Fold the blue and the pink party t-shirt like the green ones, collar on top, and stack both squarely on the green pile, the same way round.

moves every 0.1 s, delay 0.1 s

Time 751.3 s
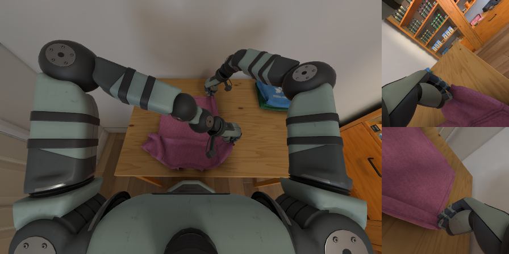C560 R528628374521598500407520530000t514536603i519546605m504545604r490541602e566550306 L536613297516599500403516482000t514463602i517452605m503455604r489458603e443538303 E500560

R489497499499499493500 L470490499501505494500e456508496
R489498499499498493500 L468493499501506495500e454513495
R488499498500498492500 L467496499501506495500
R489499498500498492500 L468500499502505495500
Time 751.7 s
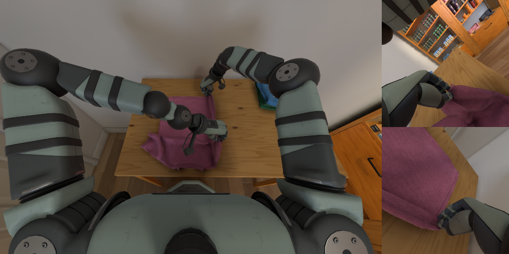C560 R524627374531595500409530528000t514536603i519546605m504545604r490541602e557549307 L524609297524597500403524489000t514463602i517451605m503455604r489458603e426541301 E500560

R488501499500499493500 L468505499502505495500
R488503499499499493500 L469510499502505496500
R488504498499498493500 L470513499502505496500
R490505498499498493500 L472515499501505496500
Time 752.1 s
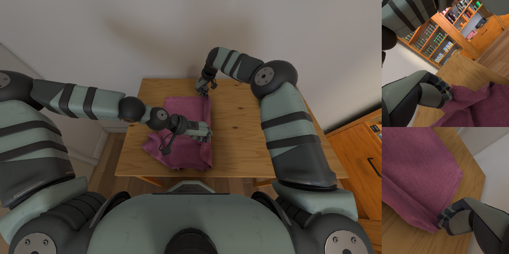C560 R519627374542591500412541526000t514536603i519546605m504545604r490541602e547550307 L511612297531595501405531497000t514463602i517451605m503455604r489458603e408548296 E500560

R491506498500499493500 L475517498501505496500
R492505498500499493500e475518499 L478517499502505497500
R494505498500499494500 L480518499502504497500
R495506498499499494500 L483519499502504497500
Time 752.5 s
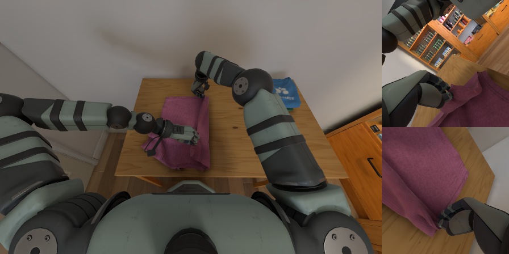C560 R515630374551586500416549523000t514536603i519546605m504545604r490541602e537555307 L501619297537593500407537505000t514463602i517451605m503455604r489458603e396556289 E500560

R496506499499499494500 L485519498502504497500
R496506498500499495500 L486519499501503498500
R497506498500499496500 L488519499501503498500e491516493
R499506498500499496500 L490518499501503498500e495516495
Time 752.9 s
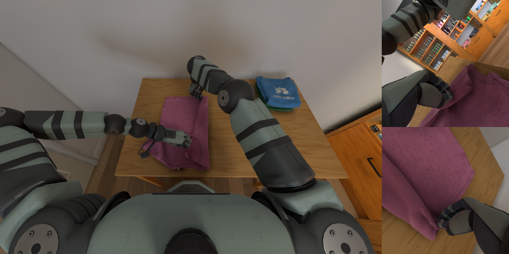C560 R513632374558582500420556522000t514537603i519546605m504545604r490541602e529561306 L494627297542591500410541510000t514463602i517451605m503455604r489458603e391563284 E500560

R499505498499499496500 L492518499501502498500e496512497
R500503498499500497500 L495512499501501499500
R500501497500500499500 L498505499
hold
